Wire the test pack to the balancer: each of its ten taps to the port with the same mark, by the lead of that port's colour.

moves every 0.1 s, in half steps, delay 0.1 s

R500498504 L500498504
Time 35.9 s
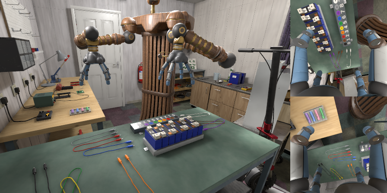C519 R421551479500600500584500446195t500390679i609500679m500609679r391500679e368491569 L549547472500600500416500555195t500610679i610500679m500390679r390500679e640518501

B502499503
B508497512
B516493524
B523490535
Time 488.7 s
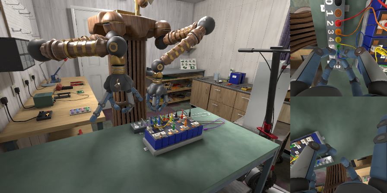C519 R474570401500600500421500561024t500478663i645500659m500522663r354500657e374503433 L521594470500600499595500470031t500525679i525500679m500475679r474500679e598463506

L578438534e559448563
L596450542e570452577
L600454545
L594456544e586498592
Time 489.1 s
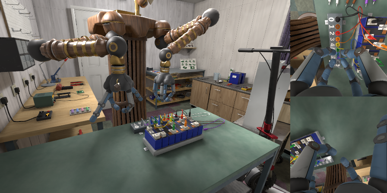C519 R474570401500600500421500561024t500478663i645500659m500522663r354500657e374503433 L535579476500600499595500470030t500525679i525500679m500475679r475500679e610450520

L586460538e594538594
L568470531e578548578
L547480522e553542556
L523490511e525526525
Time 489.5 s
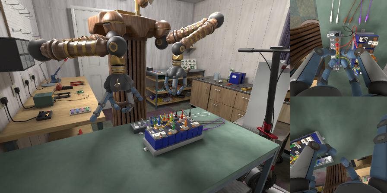C519 R474570401500600500421500561024t500478663i645500659m500522663r354500657e374503433 L554571485500600499595500470030t500525679i525500679m500475679r475500679e628453541

L506498504
hold
hold
hold
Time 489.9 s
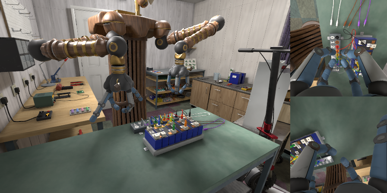C519 R473570401500600500421500561024t500478663i645500659m500522663r354500657e374503433 L556570486500600500595500470030t500525679i525500679m500475679r475500679e631456545

hold
hold
L502500504
hold
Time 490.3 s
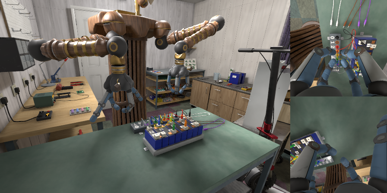C519 R474570401500600500421500561024t500478663i645500659m500522663r354500657e374503433 L557570486500600500595500470030t500525679i525500679m500475679r475500679e631456545

hold
hold
B500500495
B500500481
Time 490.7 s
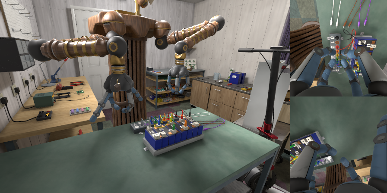C519 R473570401500600500421500561024t500478663i645500659m500522663r354500657e374503433 L557570486500600500595500470030t500525679i525500679m500475679r475500679e631456545

B500501463
B500502449
L496498502 B500502443
B500502444
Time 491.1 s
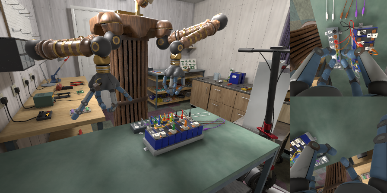C519 R453570403500600500429499570024t500478663i645500659m500522663r354500657e361503444 L546570477500600500591500458030t500525679i525500679m500475679r475500679e628456530

B500502453
B500501468
B500500486
hold
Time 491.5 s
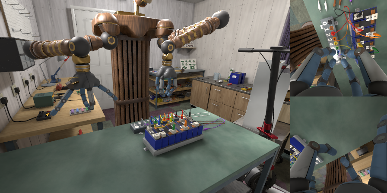C519 R432570408500600500438500578024t500478663i645500659m500522663r354500657e344503463 L534570470500600500585500447030t500525679i525500679m500475679r475500679e621456509

hold
hold
hold
Lt500501500r499500501
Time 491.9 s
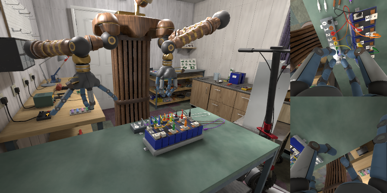C519 R433570408500600500438500578024t500478663i645500659m500522663r354500657e344503463 L534570470500600500585500447030t500525679i525500679m500475679r475500679e621456509

Lt500512504i517500506m500488504r483500506
Lt500540508i555500508m500461508r444500508
Lt500562505i587500498m500433505r402500492
Lt500567497i598500478m500428496r404500480
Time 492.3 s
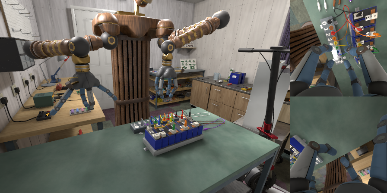C519 R433570408500600500438500578024t500478663i645500659m500522663r354500657e344503463 L534570470500600500585500447075t500549686i555500687m500454685r445500687e621456509

Lt500549492m500448492
Lt500527493r471500483
Lt500510497i514500490r489500491
Li510500492r491500492
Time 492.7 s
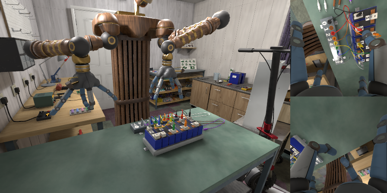C519 R433570408500600500438500578024t500478663i645500659m500522663r354500657e344503463 L534570470500600500585500447195t500609679i638500664m500392679r364500666e621456509

Lr491500493
Rm500501500r500500501
Rt500489507i497500502m500511507r505500504
Rt500463518i486500511m500538519r516500513
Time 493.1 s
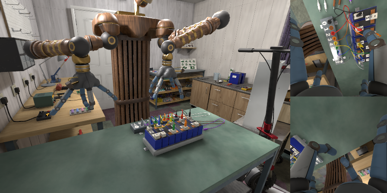C519 R433570408500600500438500578024t500478663i644500659m500522663r354500657e344503463 L534570470500600500585500447195t500610679i645500659m500390679r354500657e621456509

Rt500437518i474500516m500564518r528500518
Rt500429508i472500514m500569509r530500517
Rt500446498i479500509m500556498r523500511
hold
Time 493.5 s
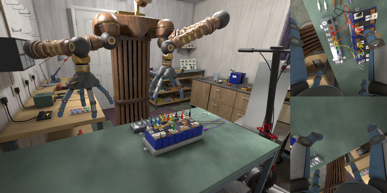C519 R433570408500600500438500578159t500409682i616500677m500587683r382500676e344503463 L534570470500600500585500447195t500610679i645500658m500390679r354500657e621456509

hold
hold
Rt500499500
Rt500507500i497500500m500497500r503500500 L504500504t500497500m500503500
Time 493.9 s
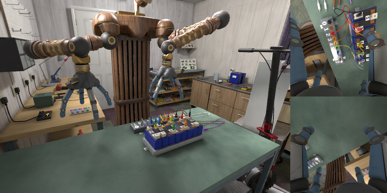C519 R433570408500600500438500578195t500390678i610500679m500609679r390500679e344503463 L534570470500600500585500447195t500610679i645500658m500390679r354500657e621456509

Rt500513500i491500500m500491500r509500500 L521508513500506500500t500491500m500508500
Rt500512500i488500500m500488500r512500500 L541516524500512500500t500488500m500512500
Rt500509500i488500500m500489500r512500500 L564526535500518500500t500490500m500511500e542510544
Rt500505500i489500500m500489500r512500500 L582534546500522500500t500492499m500511499e553508562
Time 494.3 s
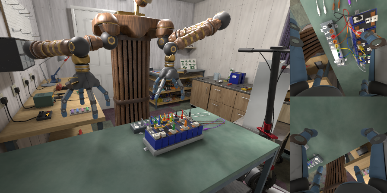C519 R432570408500600500438500578176t500403679i600500679m500599679r400500679e344503463 L540572473500600500582500442180t500600679i645500658m500400679r354500657e624457512

Rt500504500i488500500m500489500r512500500 L592538550498526500500t500495500m500511500e557508573
Rt500504500i488500500m500489500r512500500 L597542554500528500500t500495500m500511500e558510579
Rt500506500i488500500m500489500r512500500 L599542553500528500500t500494500m500512500e552508584
Rt500507500i488500500m500489500r512500500 L599542553500528500500t500492500m500512500e546506586
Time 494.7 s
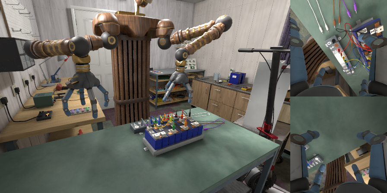C519 R433570408500600500438500578158t500409679i586500679m500586679r414500679e344503463 L560582484500600500568500426159t500593679i645500658m500413679r354500657e637459529

Rt500508500i488500500m500488500r512500500 L599542553500528498500t500492500m500512500e540504584
Rt500508500i488500500m500488500r512500500 L601542553500528498500t500492500m500512500e534502585
Rt500509500i488500500m500488500r512500500 L601542553500530498500t500492500m500512500e528500581
Rt500509500i488500500m500488500r512500500 L599542553500530498500t500492500m500512500e526506581
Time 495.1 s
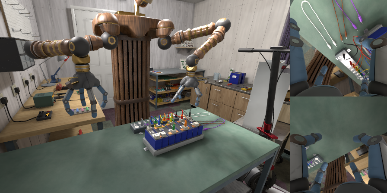C519 R433570408500600500438500578134t500418679i572500679m500573679r428500679e344503464 L582591496500600500549500413135t500582679i645500658m500428679r354500657e646459549

Rt500509500i488500500m500488500r512500500 L595546552500528500500t500492500m500512500e530534595
Rt500509500i488500500m500488500r512500500 L584548546500524500500t500491500m500512500e526542585
Rt500511500i488500500m500488500r512500500 L558550533500514498500t500492500m500512500
Rt500512500i488500500m500488500r512500500 L531546517500508498500t500489500m500512500
